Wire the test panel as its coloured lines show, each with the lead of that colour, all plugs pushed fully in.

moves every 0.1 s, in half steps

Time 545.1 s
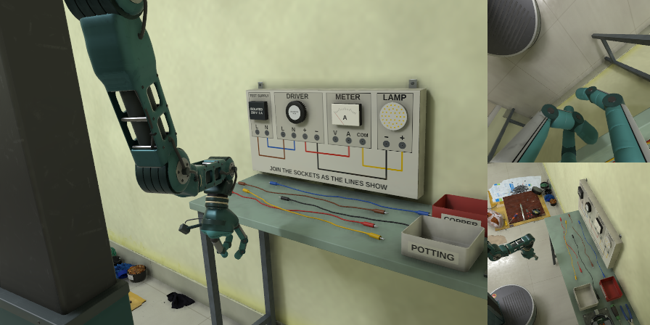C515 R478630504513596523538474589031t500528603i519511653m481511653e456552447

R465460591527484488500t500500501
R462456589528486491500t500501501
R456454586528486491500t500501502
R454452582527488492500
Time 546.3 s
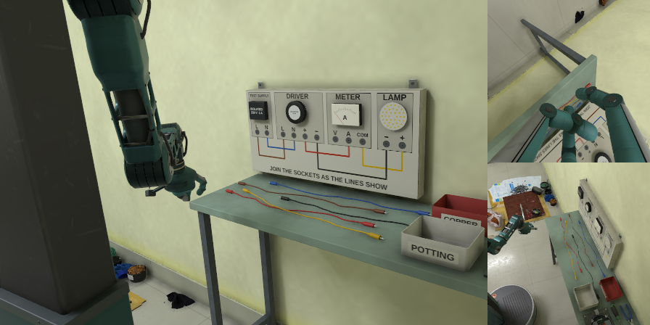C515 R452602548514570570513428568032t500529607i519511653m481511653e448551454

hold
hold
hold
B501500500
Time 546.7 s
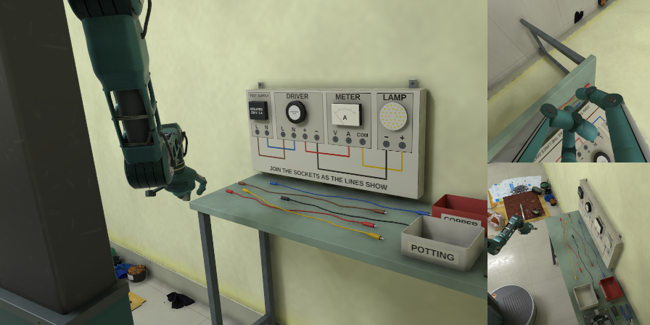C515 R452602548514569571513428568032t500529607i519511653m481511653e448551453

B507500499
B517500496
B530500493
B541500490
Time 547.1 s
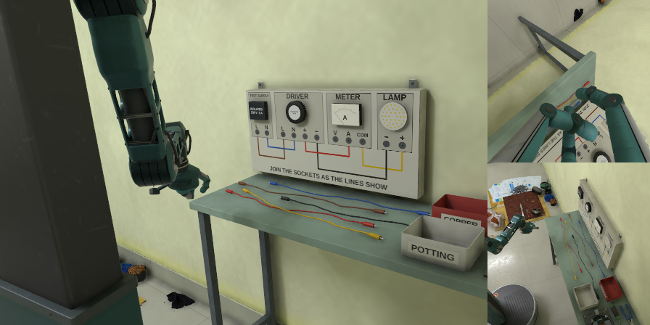C515 R456601552515569571513428568032t500529607i519511653m481511653e452551458

B552499488
B559499486
B565499486
B568499487
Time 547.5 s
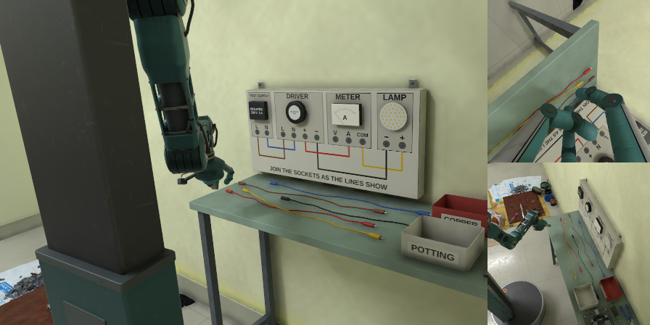C515 R474602572517569570516428567032t500529607i519511653m481511653e466551477

B570499485
B568499485
B565499486
B559499487
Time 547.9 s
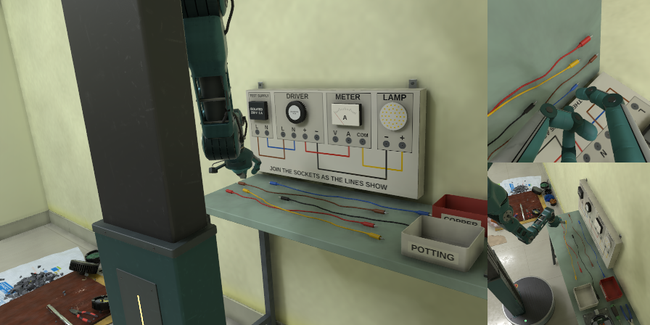C515 R497602594520569569519428567032t500529607i519511653m481511653e485551500

B552499489
B542500491
B532500494
B520500496
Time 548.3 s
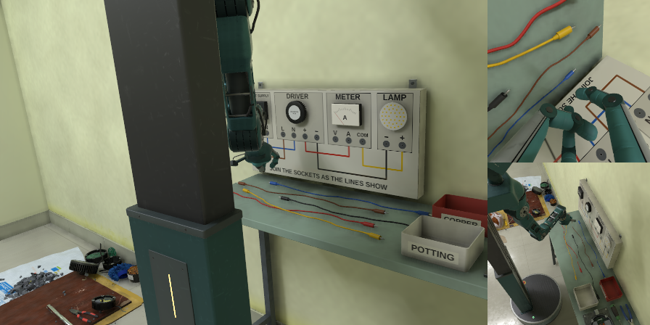C515 R512602608522570568521428566032t500529607i519511653m481511653e497551514

hold
hold
hold
hold
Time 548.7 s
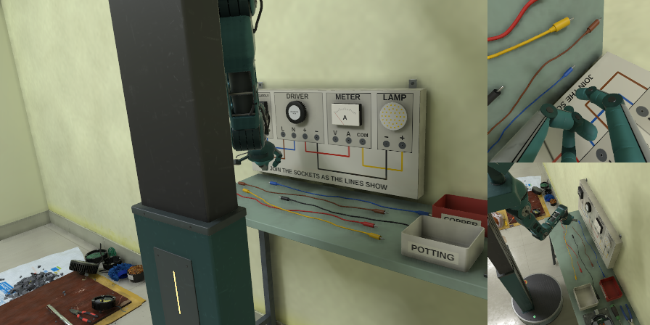C515 R514602609522569569521428566032t500529607i519511653m481511653e499551515

hold
hold
R496494511500488500500
R486482517500474500500
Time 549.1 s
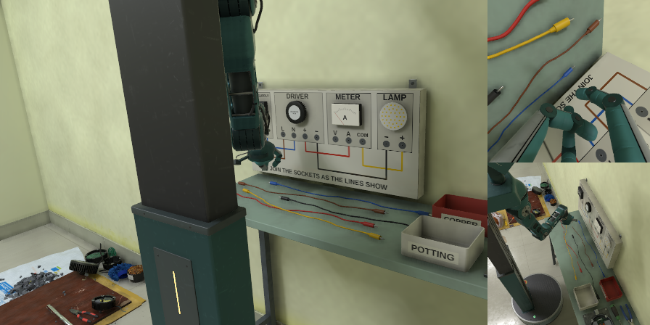C515 R513602610520569569519428567032t500529607i519511653m481511653e499551515

R481474521500464500500
R481474526500462500500
R482474529500460500500
R482474529500460500500
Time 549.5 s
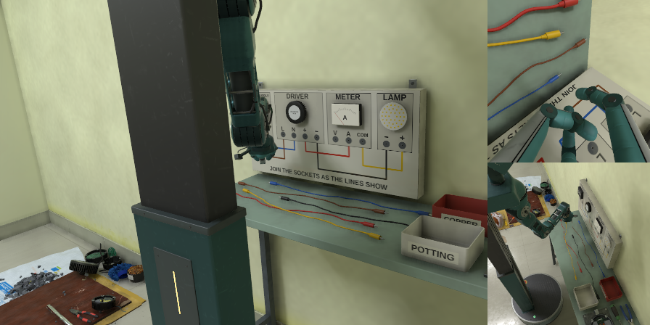C515 R509596615501569572501428569032t500529607i519511653m481511653e500549520

R480476528500460500500
R480476528500462500500
R480474528500462500500
R479472529500460500500
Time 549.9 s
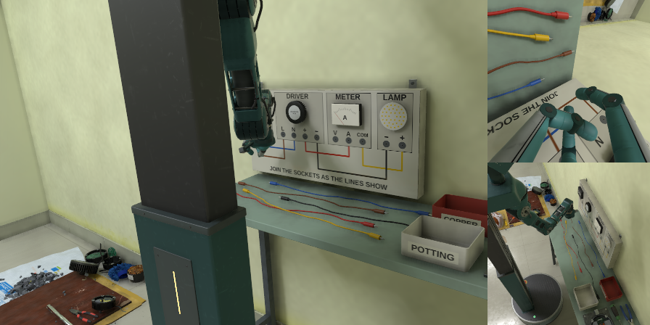C515 R504591620481569570482428567032t500529607i519511653m481511653e502546527

R481474530500460500500
R481474530500460500500
R481474530500460500500
R478474531500460500500
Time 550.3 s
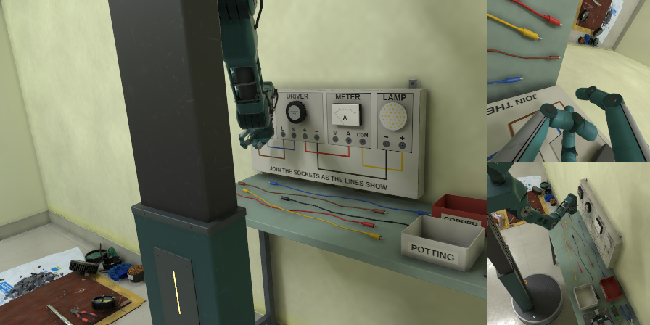C515 R499586626462569561463428559032t500529607i519511653m481511653e504540537

R478474531500462500500
R479476529500464500500
R485480523500470500500
R487484518500478500500
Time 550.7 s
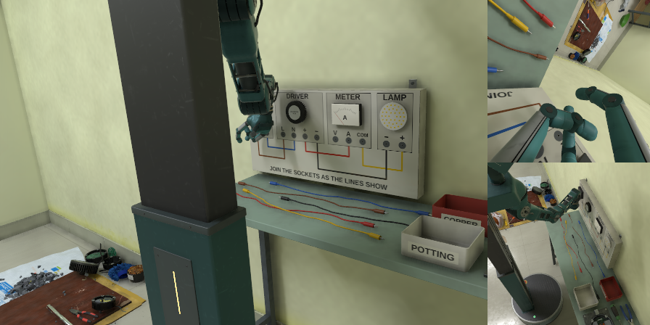C515 R495581632448569550450428548032t500529607i519511653m481511653e506532547

R494490510500488500500
hold
hold
hold
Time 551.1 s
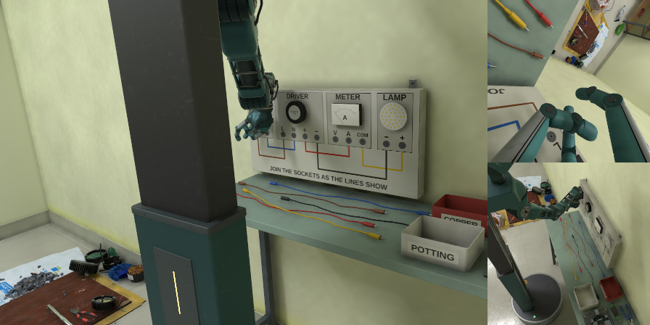C515 R494580633445569547447428545032t500529607i519511653m481511653e506529549

R500508500e500508500
R500522500e500520500
R500536500e500534500
R500546500e500540500
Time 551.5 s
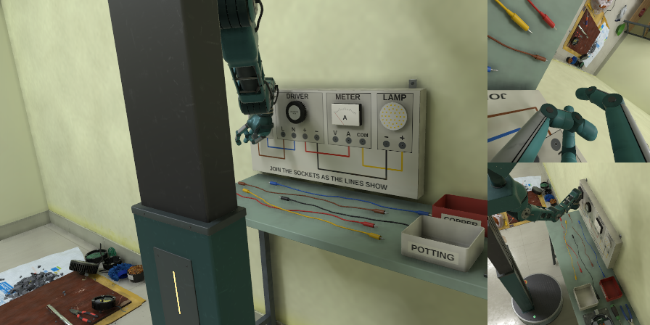C515 R494585633445569547447428545032t500529607i519511653m481511653e506533549

R500552500e500542500
R500546500e500540500
R501542498e500540500
R500538500e500540500
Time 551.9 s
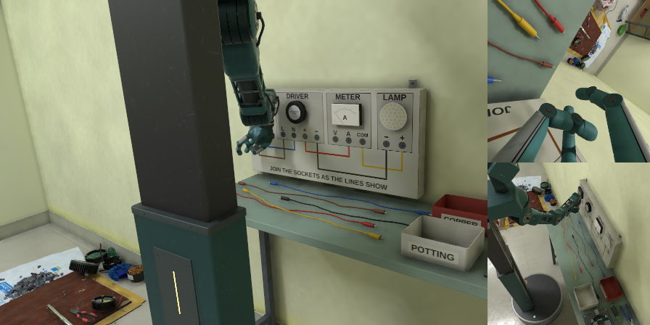C515 R494595633445569547447428545032t500529607i519511653m481511653e506541549

R500538500e499540502
R500538500e499540502
R500536500e499540502
R500540500e500540500
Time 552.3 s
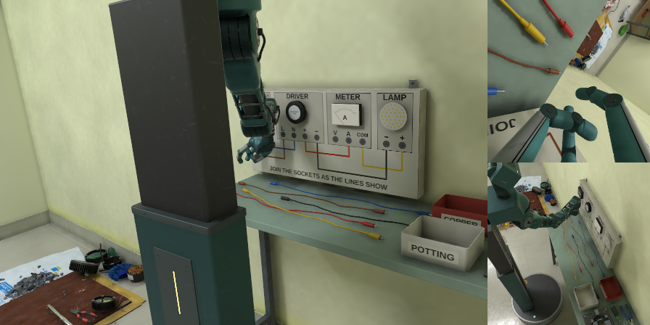C515 R494603633445569547447428545032t500529607i519511653m481511653e506550549

R500540500e499540502
R500540500e499540502
R500538500e499540502
R500530500e500540500
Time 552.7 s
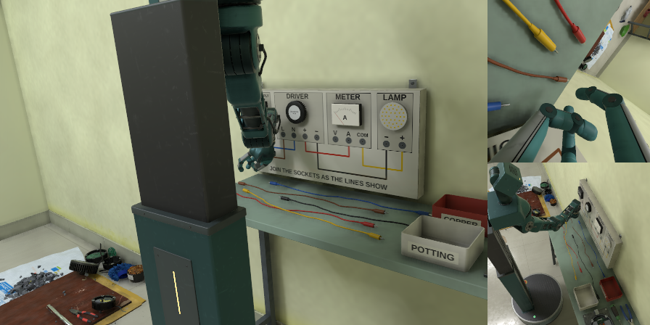C515 R494611633445569547447428545032t500529607i519511653m481511653e506558549

R500516500e500530500
hold
hold
hold
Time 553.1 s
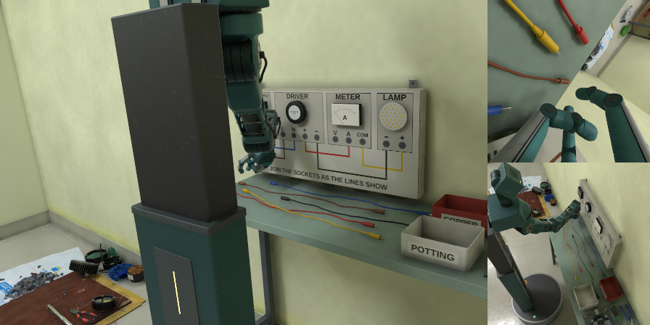C515 R494612633445569547447428545032t500529607i519511653m481511653e506562549

hold
R500506500
R498522499
R494540499500502500500
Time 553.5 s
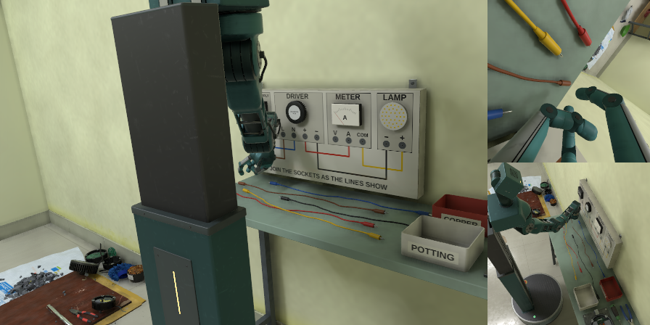C515 R494615633445569547447428545032t500529607i519511653m481511653e506562549

R492548498498504499500
R494546499498504499500
R497532501
R500520500500502500500
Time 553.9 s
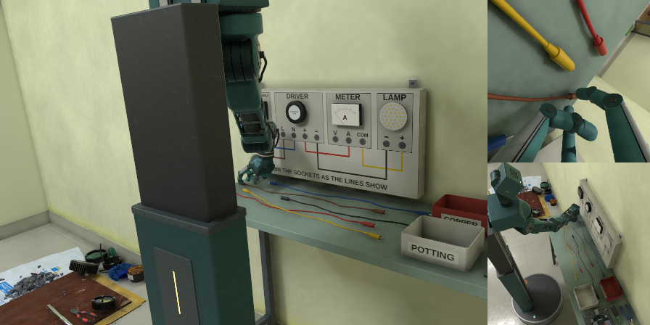C515 R492623633446570547448428547032t500529607i519511653m481511653e505561549

R500512500
R501514498
R500512500
R500512500
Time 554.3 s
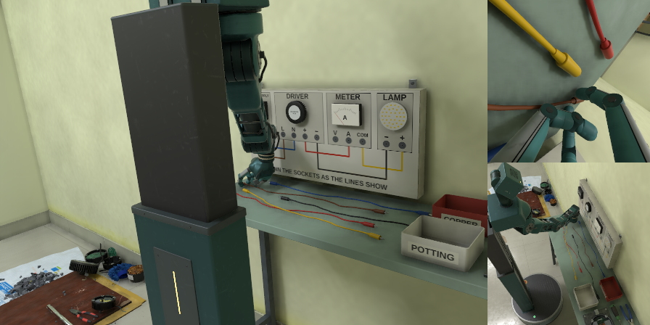C515 R492626633447570548448428547032t500529607i519511653m481511652e505561549

hold
hold
R500502500m499501501
R500498500
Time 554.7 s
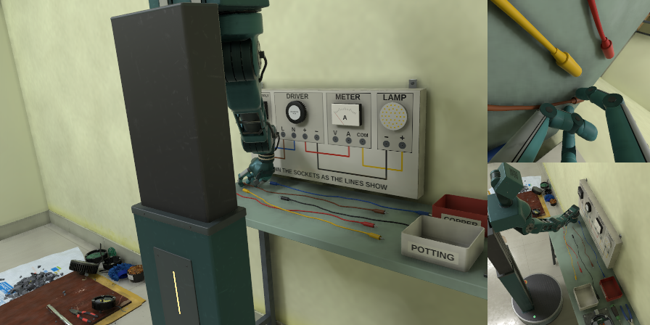C515 R493626633447570548448428547032t500529607i519511652m482511652e505561550

hold
R500498500m499501501
Rm500500499
R500498500m501500500
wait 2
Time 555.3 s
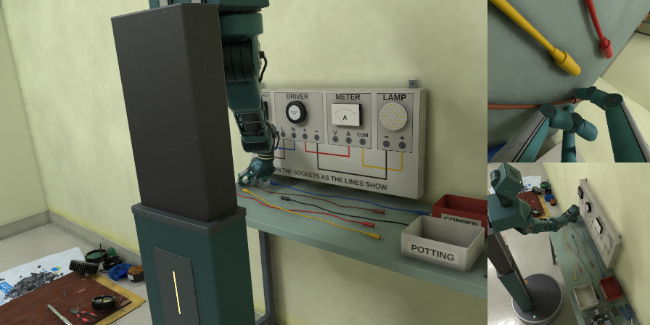C515 R492625633447570548448428547032t500529607i519511652m481511653e505561549

Ri489494500m512493499
hold
Ri488493499m513493498
Ri488493496m514492496
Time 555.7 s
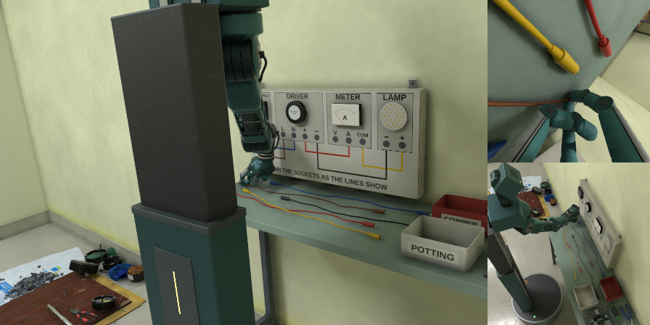C515 R492625633447570548448428546018t500529607i510506654m490506653e505561550

Ri485491493m514492494
Ri483490491m517490492
Ri481489488m519489488
Rt500500499i480488487m519489487
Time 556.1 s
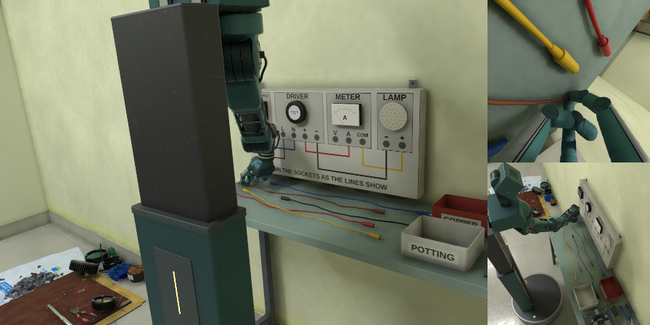C515 R493624633447569548448428546017t500529607i510506654m491505655e505561549

Rt500500498m518490488
hold
hold
Rt500500501m517490489
R498504499
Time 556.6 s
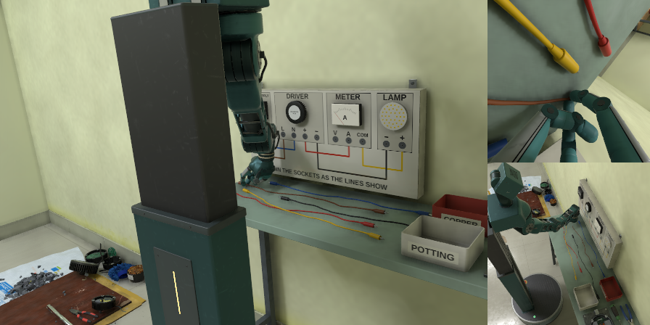C515 R493624633447569548448428546017t500529605i510506654m491505654e505561549

R497484498497502501500
R491462500496508503500
R479450504495518504500
R468452507493528505500
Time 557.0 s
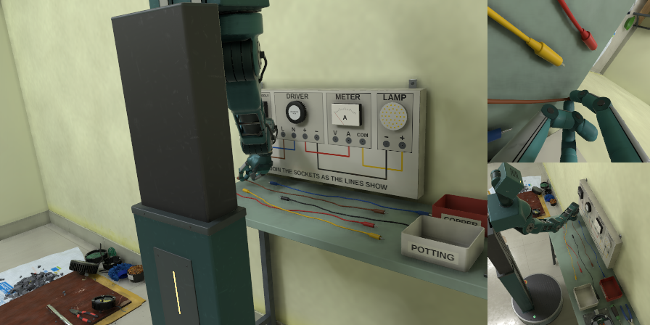C515 R491618634449570550452428551017t500529606i509505654m491505654e504563548

R458456509491534508500
R454456513492536509500
R451458514492538509500
R451458514493538512500
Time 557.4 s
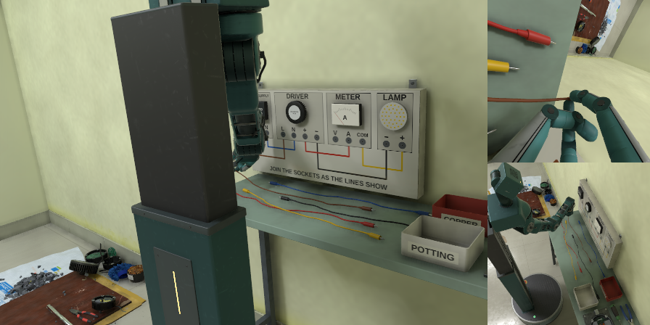C515 R482609636459570558471430565017t500529606i509505654m491505654e498563549

R451458514493538512500
R451458514495536513500
R455458514496536511500
R460458514496538511500
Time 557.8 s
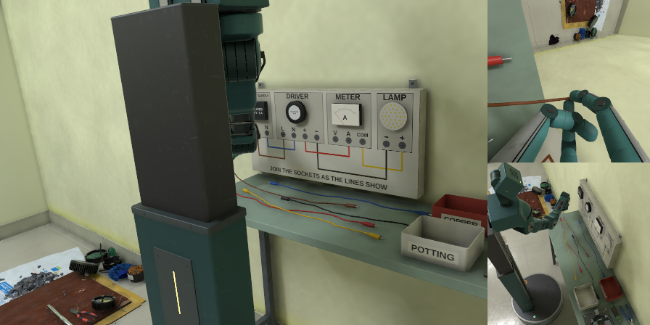C515 R472601639469570565496431572017t500529606i509505654m491505654e493561550

R465460513498538512500
R474462510498538515500
R487466507498536515500
R498466503499536513500
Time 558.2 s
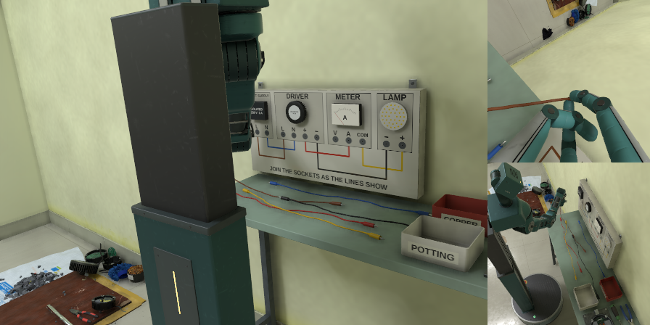C515 R467593642481569570522433571017t500529606i509505654m491505654e489560551

R512468500500538512500
R523470497500538512500
R534474496502538513500
R544474495504538514500
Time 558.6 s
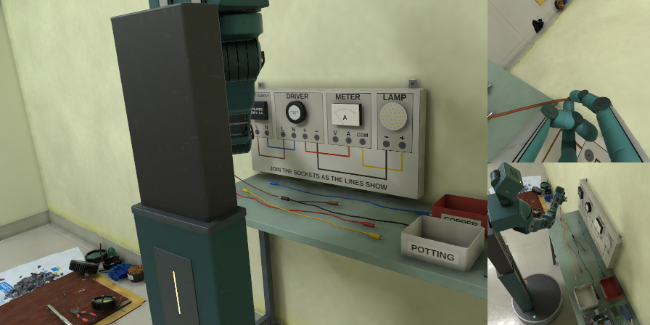C515 R471586641495567574546436562017t500529606i509505654m491505654e489562549

R553476491504538514500
R557476488505536512500
R561476489506536510500
R561478489506536510500
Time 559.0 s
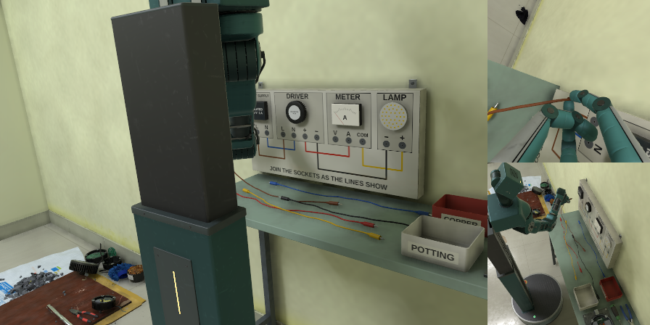C515 R483581639509565575565439545017t500529606i509505654m491505654e493565546

R555482492504532509500
R543488492503524506500
R524494495503514504500
R508496498
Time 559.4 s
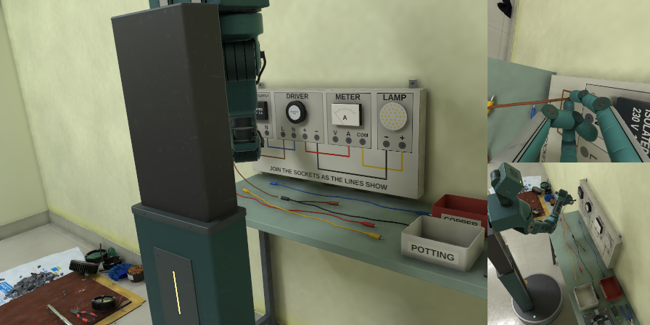C515 R493578638519564575575442531017t500529606i509505654m491505654e496567544

hold
hold
hold
R511498513501500498500
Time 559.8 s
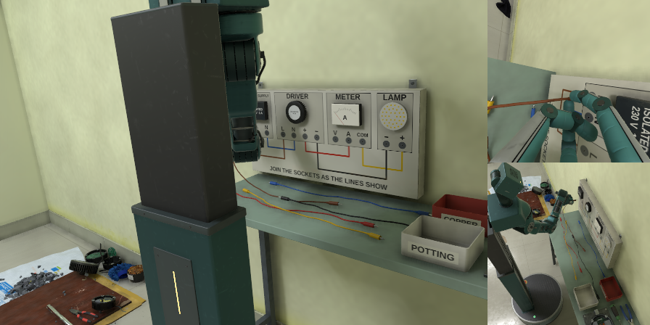C515 R493578638519564575575442530017t500529606i509505654m491505654e496567544

R521494523
R523494524499500497500
R517496519
R513498514
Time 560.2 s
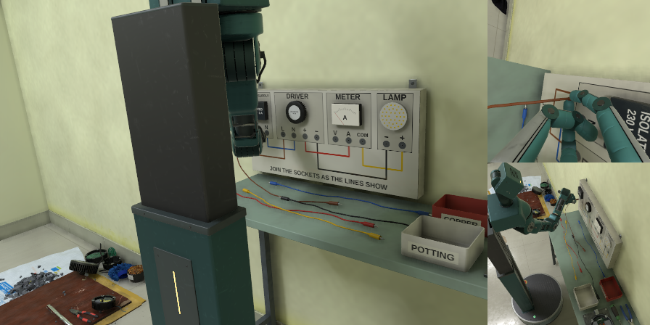C515 R497577643520564575575441530017t500529606i509505654m491505654e497564548

R509498508
hold
hold
R501500503
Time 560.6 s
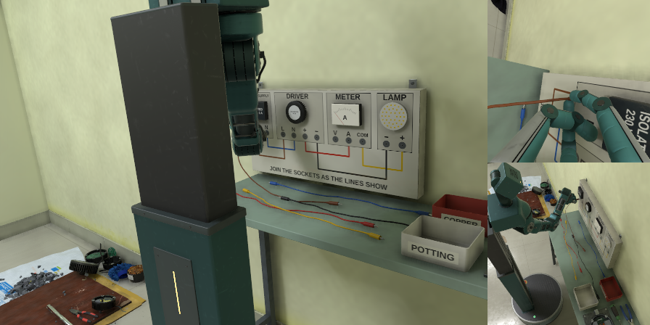C515 R498577643520564575575441531017t500529606i509505654m491505654e498563548

hold
hold
hold
R503500504497500496500
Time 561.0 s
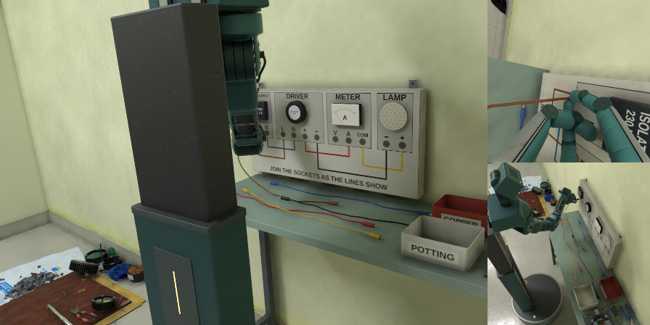C515 R498577643520564575575441531017t500529606i509505654m491505654e498563548

R504500505495500493500
R503500506486500485500
R502500508479500477500
R501496510475500472500
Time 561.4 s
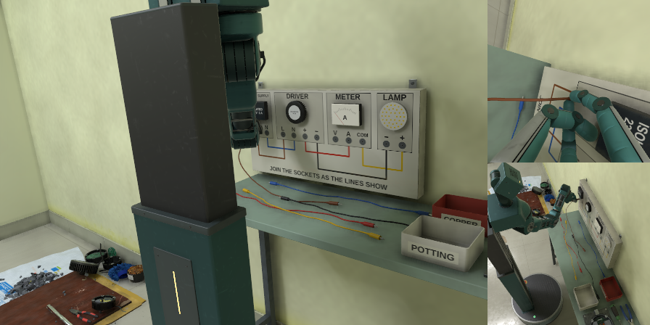C515 R498577644528568567567436538017t500529606i509505654m491505654e496558553

R500498509473500471500
R499498506473500471500
R499498506473500471500
R501500507477500476500
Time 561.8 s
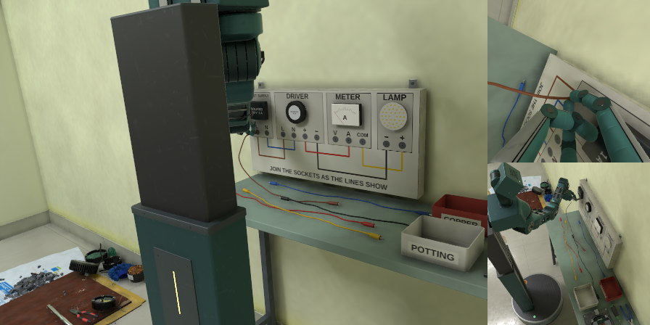C515 R498577645542573554554432550017t500529606i509505654m491505654e490548560

R502500505485500482500
R503500504492500491500
hold
hold
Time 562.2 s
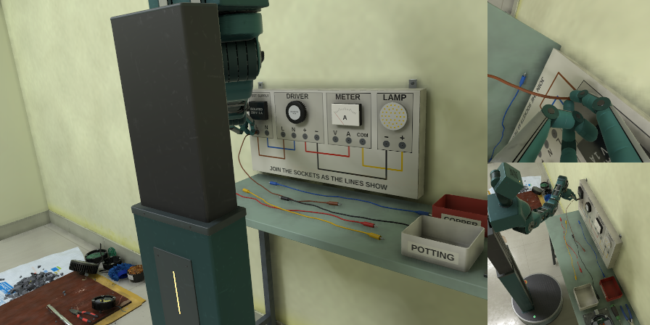C515 R498577645547573550550432554017t500529606i509505654m491505654e487542563

hold
hold
Ri511506501m490506501
Ri510506499m490506499
hold
